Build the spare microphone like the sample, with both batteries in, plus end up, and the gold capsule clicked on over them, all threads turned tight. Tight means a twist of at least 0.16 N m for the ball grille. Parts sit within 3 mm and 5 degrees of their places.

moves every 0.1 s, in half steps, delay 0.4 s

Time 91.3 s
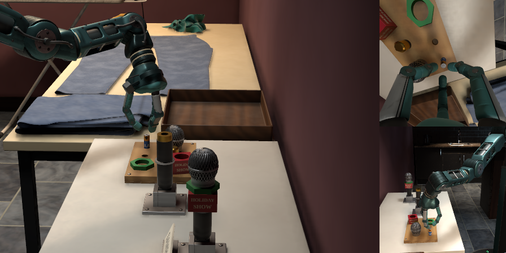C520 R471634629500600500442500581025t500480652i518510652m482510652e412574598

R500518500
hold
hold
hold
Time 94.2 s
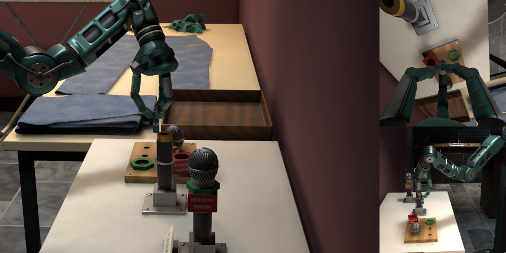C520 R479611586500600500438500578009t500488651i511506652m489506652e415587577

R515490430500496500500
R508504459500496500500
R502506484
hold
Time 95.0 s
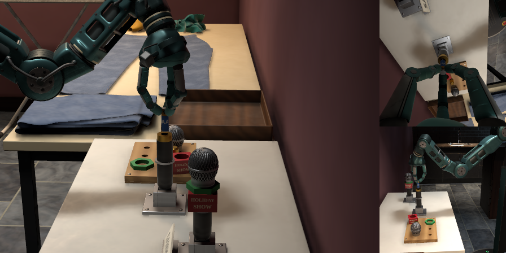C520 R485600556500600500433500575009t500488651i511506652m489506652e423585560

R499506510474500499500
R498508516470500499500
R498508516472500499500
R499506512482500498500
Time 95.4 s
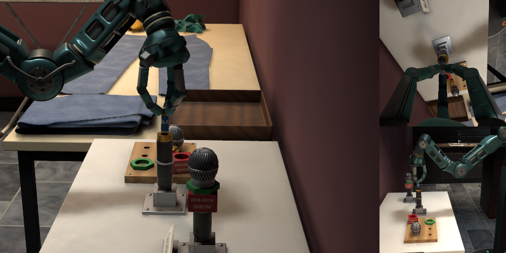C520 R485600556500600500434500575009t500488651i511506652m489506652e423585560

R501504508496500500500
R502502498512500501500
R501502488524500502500
R500504482530500501500
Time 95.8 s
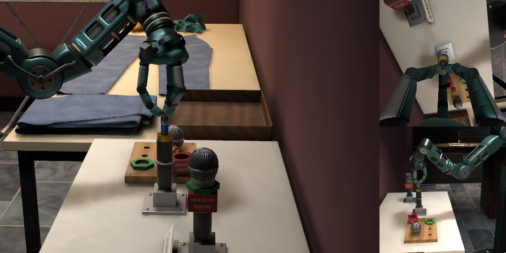C520 R484602559501598479434517573009t500488651i511506652m489506652e420586567

R500508482528500501500
R501522488518500502500
R499532494
R500532500
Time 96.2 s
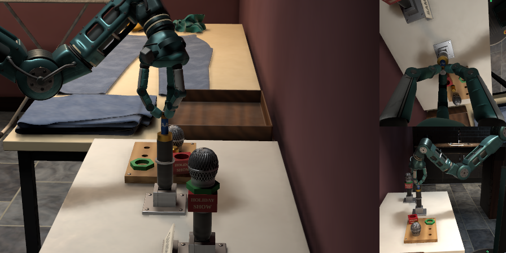C520 R485603558501599489434509574009t500488651i511506652m489506652e421586565

R500524500
R500512500
hold
hold
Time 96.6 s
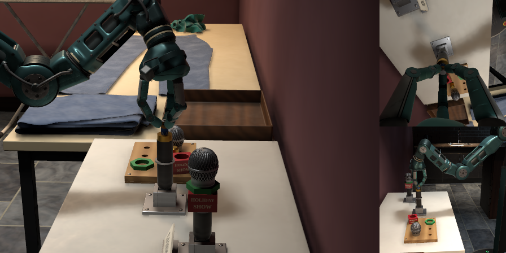C520 R485608556499600500433500575009t500488651i511506652m489506652e420588560

Rt500505498i492496496m508495496
R500498502t500501500i499500500m501500500
R500496500t500499500i501500500m499500500
R500494502t500499500i501501500m499501500
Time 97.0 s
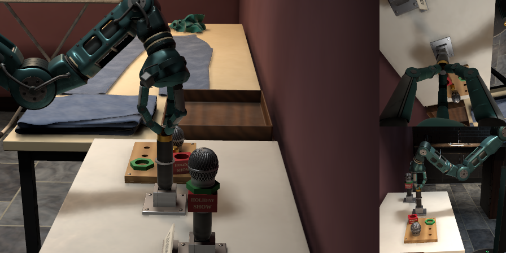C520 R485610556500600500433500575009t500488651i511506652m489506652e419589559

R504490516t500498499i501501499m499501499
R508490537500502500500t500497499i502501499m498501499
R515512567t500491500i508505500m492505500
R520542592t500485501i514508500m487507501
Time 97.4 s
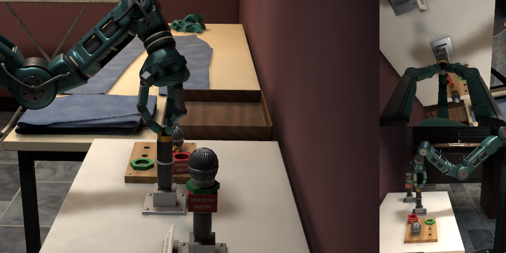C520 R485609556500600500433500575012t500486652i513507652m487507653e419589560

R522564600500502500500t500482501i516509501m484509501
R522572596t500482500i516509500m484509500
R519578590t500488500i511506500m487507500
R519578583
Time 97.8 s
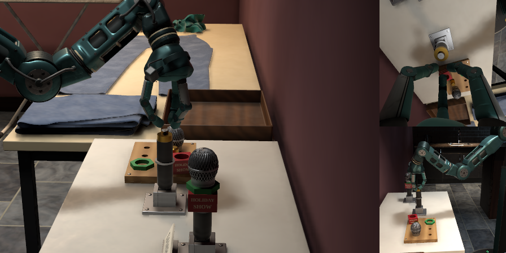C520 R487611566499600500434500575025t500479652i518510652m483510652e421586564

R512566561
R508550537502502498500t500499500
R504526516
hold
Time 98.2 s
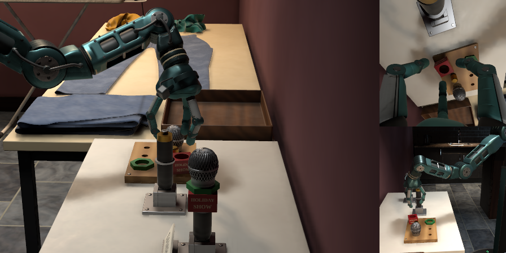C520 R491626587499600499435500576065t500459652i535520652m465520653e421583574

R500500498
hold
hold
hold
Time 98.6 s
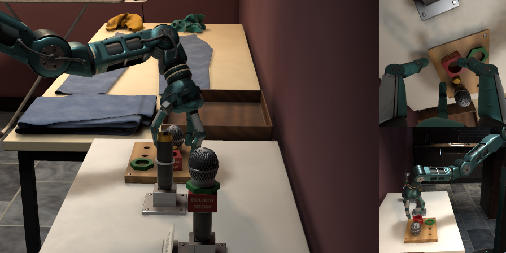C520 R493635594500600500436500576068t500457652i536521652m463521653e422578579

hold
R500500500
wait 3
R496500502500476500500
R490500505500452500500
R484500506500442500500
